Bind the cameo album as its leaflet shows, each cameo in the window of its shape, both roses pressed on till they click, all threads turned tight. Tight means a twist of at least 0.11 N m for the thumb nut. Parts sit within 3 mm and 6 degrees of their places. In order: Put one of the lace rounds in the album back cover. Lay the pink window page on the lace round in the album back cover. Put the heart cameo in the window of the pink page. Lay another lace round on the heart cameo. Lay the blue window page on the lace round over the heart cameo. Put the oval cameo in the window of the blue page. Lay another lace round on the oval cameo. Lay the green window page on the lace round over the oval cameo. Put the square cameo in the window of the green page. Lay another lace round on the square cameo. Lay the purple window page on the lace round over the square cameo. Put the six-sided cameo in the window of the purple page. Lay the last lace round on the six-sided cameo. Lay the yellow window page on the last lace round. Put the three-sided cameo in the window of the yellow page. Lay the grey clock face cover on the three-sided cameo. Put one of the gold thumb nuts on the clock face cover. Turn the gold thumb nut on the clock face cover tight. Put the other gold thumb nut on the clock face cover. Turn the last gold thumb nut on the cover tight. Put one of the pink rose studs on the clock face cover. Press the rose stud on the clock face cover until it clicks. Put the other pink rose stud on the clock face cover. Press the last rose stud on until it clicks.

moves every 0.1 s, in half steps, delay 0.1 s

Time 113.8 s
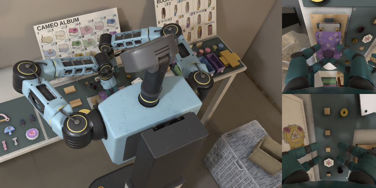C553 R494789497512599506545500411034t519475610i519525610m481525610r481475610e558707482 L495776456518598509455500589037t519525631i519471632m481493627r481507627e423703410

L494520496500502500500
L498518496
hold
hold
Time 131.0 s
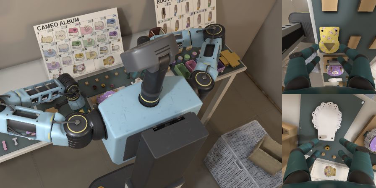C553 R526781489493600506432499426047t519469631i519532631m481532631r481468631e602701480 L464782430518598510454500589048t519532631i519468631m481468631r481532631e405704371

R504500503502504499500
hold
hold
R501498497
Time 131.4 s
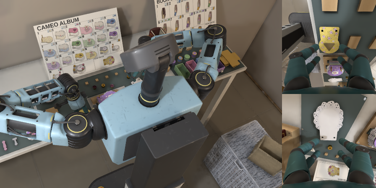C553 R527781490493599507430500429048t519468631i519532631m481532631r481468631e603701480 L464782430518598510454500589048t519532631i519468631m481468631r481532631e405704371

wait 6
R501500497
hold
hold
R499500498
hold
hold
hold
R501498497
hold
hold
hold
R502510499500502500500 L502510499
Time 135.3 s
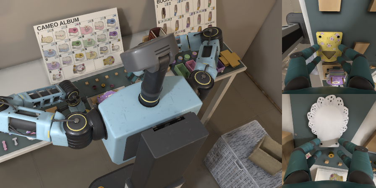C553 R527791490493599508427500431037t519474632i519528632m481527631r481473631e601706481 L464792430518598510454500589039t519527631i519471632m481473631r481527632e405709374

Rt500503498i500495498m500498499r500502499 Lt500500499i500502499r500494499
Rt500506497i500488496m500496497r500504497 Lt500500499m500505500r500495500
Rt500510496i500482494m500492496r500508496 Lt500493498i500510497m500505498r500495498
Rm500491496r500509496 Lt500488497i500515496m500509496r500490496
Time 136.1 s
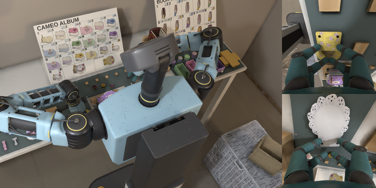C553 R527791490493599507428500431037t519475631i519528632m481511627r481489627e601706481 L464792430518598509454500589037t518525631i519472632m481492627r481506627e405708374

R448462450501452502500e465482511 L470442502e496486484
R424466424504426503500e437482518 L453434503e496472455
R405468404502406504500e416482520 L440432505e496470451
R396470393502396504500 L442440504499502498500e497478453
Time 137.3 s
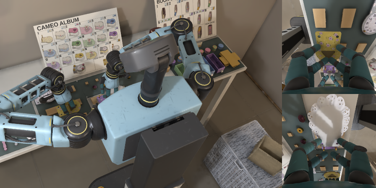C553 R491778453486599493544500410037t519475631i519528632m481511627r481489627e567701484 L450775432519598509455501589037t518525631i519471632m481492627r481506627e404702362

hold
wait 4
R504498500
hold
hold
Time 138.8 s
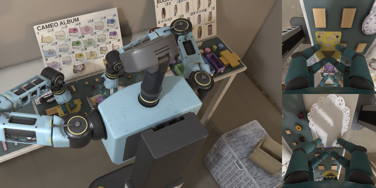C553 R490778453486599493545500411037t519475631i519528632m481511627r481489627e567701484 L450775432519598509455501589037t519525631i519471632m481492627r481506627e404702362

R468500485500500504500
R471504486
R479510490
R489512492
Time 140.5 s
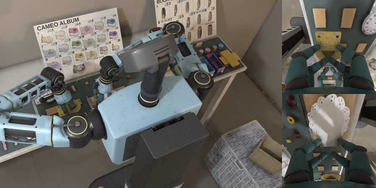C553 R484784450484598493545501411037t519475631i519528632m481511627r481489627e560705482 L450775432519598509455501589037t518525631i519471632m481492627r481506627e404702362

R503500501
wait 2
Rt500508498i500485496m500503502r500497502
Rt500496502i500498501m500516506r500484506
Rt500479503i500518503m500530507r500470507
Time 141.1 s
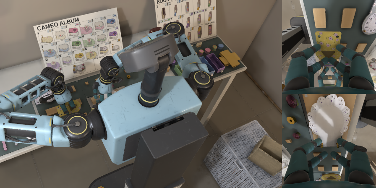C553 R484784450484598493545501411037t519475631i519528632m481513628r481487628e560705482 L450775432519598509455501589037t518525631i519471632m481492627r481506627e404702362

Rt500467501i500530501m500545503r500455503
Rt500466498i500533499m500541499r500459499
Ri500522497r500472497
Ri500514497m500514497r500486497
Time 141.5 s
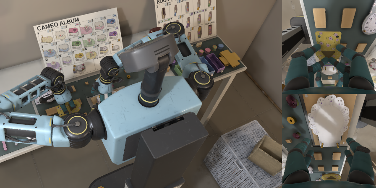C553 R484784450484598493545501411100t519440633i519556634m481557633r481443633e560705482 L450775432519598509455501589037t519525631i519471632m481492627r481506627e404702362

Rt500497499
hold
R504490500t500511500i500489500m500489500r500511500 L508500503
R507476505499500498500i500489500 L520500508
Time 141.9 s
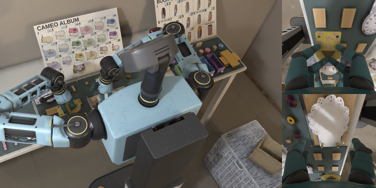C553 R484784450484598493545501411112t519435631i519565631m481565631r481435631e560705482 L450775432519598509455501589037t519525631i519471632m481492627r481506627e404702362

R521472523502500495500t500510499i500490499m500489499r500511499 L540498518
R543482550504500487500t500510499i500491499m500490499r500510499 L559498529
R563498578509498482500t500511498i500490499m500489499r500510499 L580498539
R579510595511498477500t500512492i500489495m500488493r500512493 L595498547
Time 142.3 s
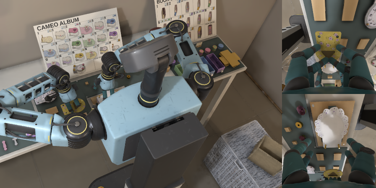C553 R488780455488599494545500411084t519450631i519551631m481551631r481449631e563703483 L456775435519598509455501589037t519525631i519471632m481492627r481506627e404702368

R586518605513498473500t500515485i500488488m500487487r500513487e540484505 L605498553e528492615
R588520610515498472500t500515484i500483483m500484483r500517483 L610498555e544492624
R589520612515498472500t500512488i500486485m500487486r500514486 L613498556
R591520611515498472500t500505495i500490489m500491490r500509490 L613498556
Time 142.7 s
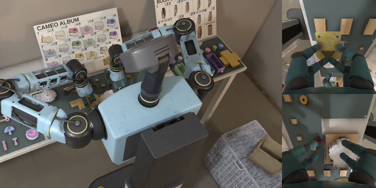C553 R502783473502600501546500411048t519469615i519534619m481533618r481467618e570701484 L473775444518598508455501589037t519525631i519471632m481492627r481506627e409700386

R591520611515498472500t500503497i500496495m500496496r500503496 L605498550
R588520610516498470500t500499500i500501500m500499500r500499500 L596498544
R588520610516498470500t500502498i500497499m500497499r500503499 L579498537
R588520610517498471500t500499500i500499500m500500499r500501500 L558498527
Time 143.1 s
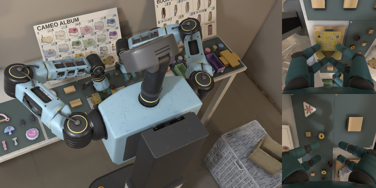C553 R517787492517598509547500412039t519473612i519528612m481527612r481472612e576700485 L490775453518598508455501589037t519525631i519471632m481492627r481506627e418701404

R584520606516498474500t500502499i500496498m500497498r500504498 L538500517
R578518598514498475500t500500499i500501500m500501500r500499500 L520500508
R565516582513498478500t500503499i500497499m500497499r500502499
R551512562512498483500t500499500i500501500m500501500r500499500e491500500 L502498499
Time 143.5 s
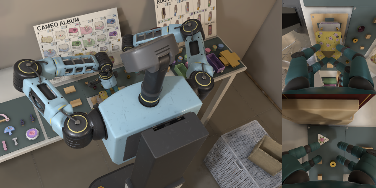C553 R530790509531594517548500412035t519474610i519526611m481526611r481475611e579701485 L496775456519598509455501589037t518525631i519471632m481492627r481506627e424702410

R533506539508498489500e489500501
R517502521t500499500e496500500
hold
hold
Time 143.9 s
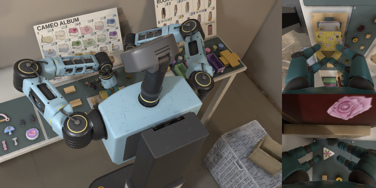C553 R536791516536591520549500413036t519474610i519526611m481526611r481474611e578701485 L496775456519598509455501589037t519525631i519471632m481492627r481506627e424702410

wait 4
R498498496
hold
R498498496
hold
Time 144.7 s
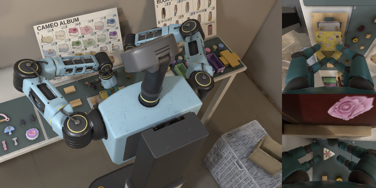C553 R536791516536591521549500413036t519474610i519526611m481526611r481474611e578702485 L496775456519598509455501589037t519525631i519471632m481492627r481506627e424702410

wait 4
L494506496
L488514495498500501500
L486522494
L486524494
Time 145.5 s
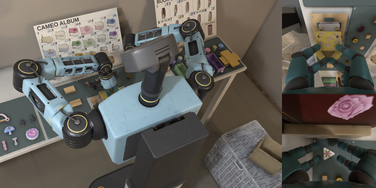C553 R536791516536591521549500413036t519474610i519526611m481526611r481474611e578702485 L496776456519598509455501589037t519525631i519471632m481492627r481506627e424702410

L491522496
L495518498
hold
hold
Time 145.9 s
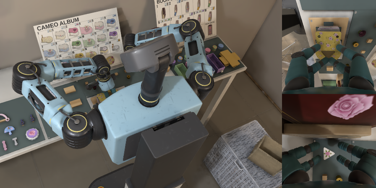C553 R536791516536591521549500413036t519474610i519526611m481526611r481474611e578702485 L494780455519598508455501589037t518525631i519471632m481492627r481506627e423704410

hold
hold
L501506497
L501510497
L501514497
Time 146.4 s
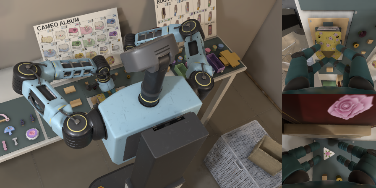C553 R536791516536591521549500413036t519474610i519526611m481526611r481474611e578702485 L494781455518598508455501589037t519525631i519471632m481492627r481506627e423704410

L499514498
L499510498
hold
hold
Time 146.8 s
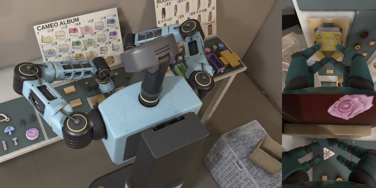C553 R536791516536591521549500413036t519474610i519526611m481526611r481474611e578702485 L494783455519598508455501589037t519525631i519471632m481492627r481506627e424705410

L501500497
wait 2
R501510497 L499498498501500502500t500489497i500519494m500499500r500501500
R501522497 Lt500496499i500510497m500490503r500511503
R501532497 L501498497503500501500t500504500i500500499m500480504r500521504
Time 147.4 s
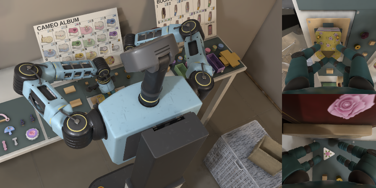C553 R536792516536591521549500413036t519474610i519526611m481526611r481474611e578702485 L494783455518598508455501589037t519525631i519471632m481492627r481507627e424706410

R501530497 L501500497t500507500i500496499m500478503r500523503
R501522497 Lt500508500m500484502r500517502
L499496498t500504500
L498482496
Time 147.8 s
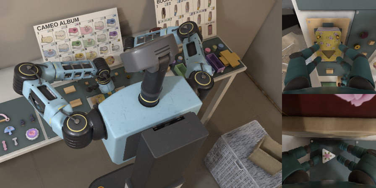C553 R536797516537591521549500413036t519474610i519526611m481526611r481474611e577705485 L494783455518598509455500589047t519532631i519469631m481471631r481529631e424705410

L492466497e495474494
L468454498e479468477
L438452497e465470457
L403464499e450486436
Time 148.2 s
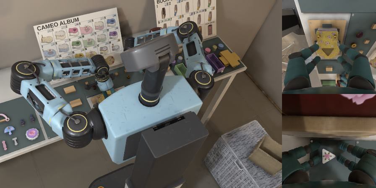C553 R536797516536591521549500413036t519474610i519526611m481526611r481474611e577705485 L491778455518598509455500589048t519532631i519468631m481469631r481532631e422702409

L377480499
L361492500
L356498498
L356500498
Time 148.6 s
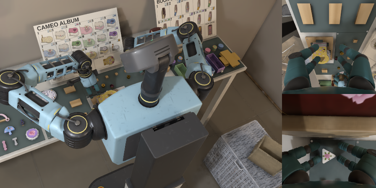C553 R536797516536591521549500413036t519474610i519526611m481526611r481474611e577705485 L471774456518598509455500589048t519532631i519468631m481469631r481532631e413701396

L356500498
L356500498500498500500
L357500500e483504448
L357500500e488504457
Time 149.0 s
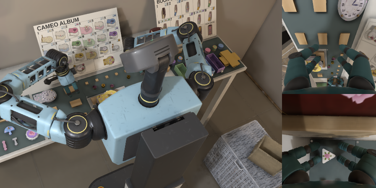C553 R536797516536591521549500413036t519474610i519526611m481526611r481474611e577705485 L447774456519598510454500589048t519532631i519468631m481469631r481532631e408702383

L359502499e492504470
L372512499e496508482
L390524499
L428536498
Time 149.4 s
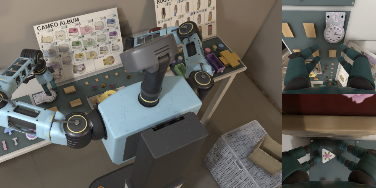C553 R536797516536591521549500413036t519474610i519526611m481526611r481474611e577705485 L424775456519598509454501589048t519532631i519468631m481469631r481532631e406703376

L461540497
L486530498
hold
hold
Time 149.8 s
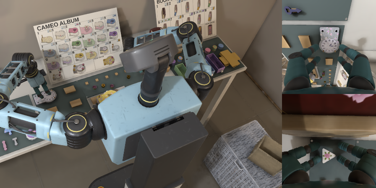C553 R536797516536591521549500413036t519474610i519526611m481526611r481474611e577705485 L417781456519598509454500589048t519532631i519468631m481469631r481532631e406705377

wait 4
R503500501 L504498498
hold
hold
hold
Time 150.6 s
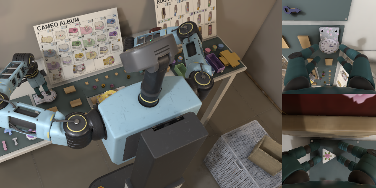C553 R536797516536591521549500413036t519474610i519526611m481526611r481474611e577705485 L417781456519598510454500589048t519532631i519468631m481469631r481532631e406706377

L502498499
R504500498
R504502498
R502506499
R501506497
R501508497
R502498499r500499500
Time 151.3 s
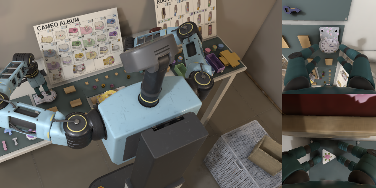C553 R536798516536591521549500413036t519474610i519526611m481526610r481474611e577705485 L417781456518598510454500589048t519532631i519468631m481469631r481532631e406705377

R502498499
hold
hold
hold
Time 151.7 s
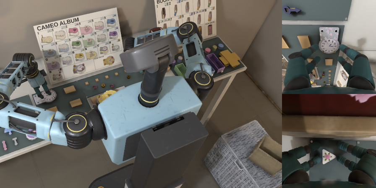C553 R536798516536591521549500413036t519474610i519526611m481526610r481474610e577705485 L417782456519598509454500589048t519532631i519468631m481469631r481532631e406706377

hold
R501500497499500498500t500508499i500493498m500492499r500508499
R501502497t500511499i500490498m500489499r500511499
hold
R502502499t500506499i500494499m500494499r500506499
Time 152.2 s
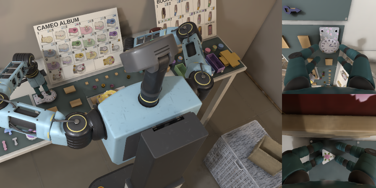C553 R536798516537591520549500413021t519482610i519520610m481519610r481481610e576706485 L417781456519598510454500589048t519532631i519468631m481469631r481532631e406706377

Rt500504500i500494500m500499499r500501499
R502504499t500501499i500498498m500496497r500504497
R502502499t500501498i500497497m500493496r500507496
Rt500501498m500493496r500507496
hold
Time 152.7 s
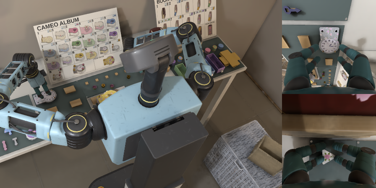C553 R536798516537591520549500413011t519487608i519514607m481519610r481481610e576706485 L417781456519598510454500589048t519532631i519468631m481469631r481532631e406706377

R502498499
hold
R501496497
R501494497
R501492497
R500482491500494500500
R498472479500484500500
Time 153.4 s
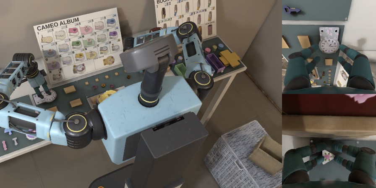C553 R536797516537591520549500413009t519488607i519513606m481519610r481481610e576705485 L417781456519598510454500589048t519532631i519468631m481469631r481532631e406706377

R492468453500462500500e529480499
R485470425500440500500e539484498
R479474399500420500500
R472474382500406500500
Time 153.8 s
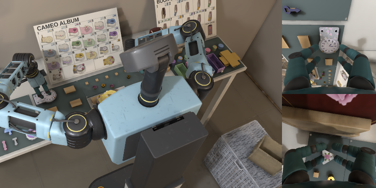C553 R534793510533591527564500423009t519488607i519513606m481519610r481481610e581702485 L417781456519598509454500589048t519532631i519468631m481469631r481532631e406705377

R470476372500400500500
R469478366497396499500e510488497
R470478363497396499500e511498499
R470478363497396499500
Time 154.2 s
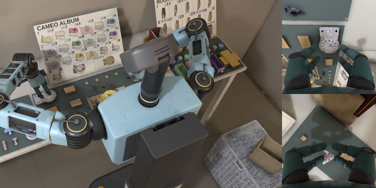C553 R529789490514590541595500468009t519488607i519513606m481519610r481481610e584699484 L417781456519598509454500589048t519532631i519468631m481469631r481532631e406706377

R471480369498402501500
R472482382498412501500
R480486405498432501500
R486490431497450499500
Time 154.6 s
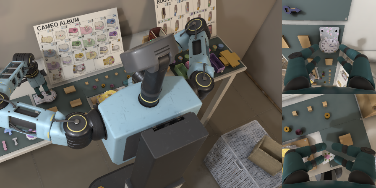C553 R523785469490590542597500524009t519488607i519513606m481519610r481481610e583698484 L417781456519598509454500589048t519532631i519468631m481469631r481532631e406705377

R493494459
R497498481500486500500
hold
R501500497500498500500
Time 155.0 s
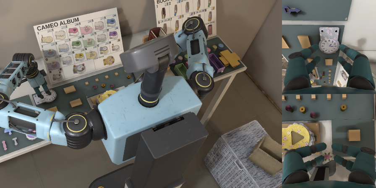C553 R521784460482591538590499545009t519488607i519513606m481519610r481481610e581698484 L417781456519598509454500589048t519532631i519468631m481469631r481532631e406705377

hold
hold
hold
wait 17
R493500499
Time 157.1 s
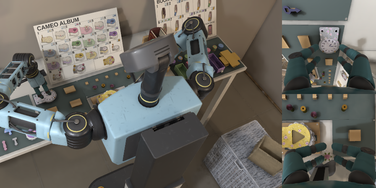C553 R521784460481591538589499545009t519488607i519513606m481519610r481481610e581698484 L417781456519598510454500589048t519532631i519468631m481469631r481532631e406705377

R482500500
R468500503
R454502503e458496501
R442502504499498503500
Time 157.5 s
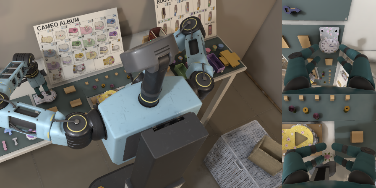C553 R517784460482591538589499545009t519488607i519513606m481519610r481481610e578698484 L417781456518598510454500589048t519532631i519468631m481469631r481532631e406705377

R433502504
R428500504
R426500503
R432500503
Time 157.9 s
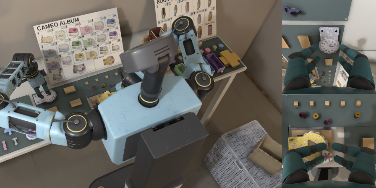C553 R506785461481591537589500546009t519488607i519513606m481519610r481481610e569698484 L417781456518598509454500589048t519532631i519468631m481469631r481532631e406706377

R441502503500498500500
R459506503
R476512501
hold
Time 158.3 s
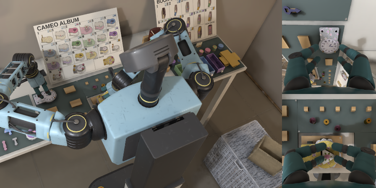C553 R497785462481591537589499546009t519488607i519513606m481519610r481481610e561700483 L417781456519598510454500589048t519532631i519468631m481469631r481532631e406706377

hold
hold
R502500499
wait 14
R502502499t500496501i500503501m500496497r500503497
Rt500491502i500509503m500502499r500497499
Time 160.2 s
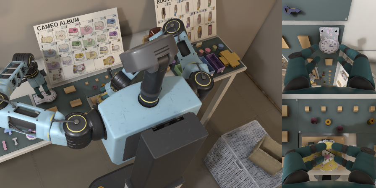C553 R496787462481591537588500547009t519488607i519513606m481519610r481481610e560701482 L417781456519598510454500589048t519532631i519468631m481469631r481532631e406706377

Rt500488502i500512503m500506500r500494500
Rt500491502m500507501r500493501
R504498500r500495501
R504490500
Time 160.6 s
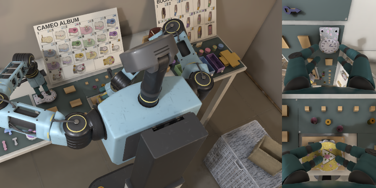C553 R495787462481591537588500547030t519476609i519523609m481523609r481477609e560701482 L417781456519598510454500589048t519532631i519468631m481469631r481532631e406706377

R503478501r500498501
R502464499m500501500
R502454499
R504456498
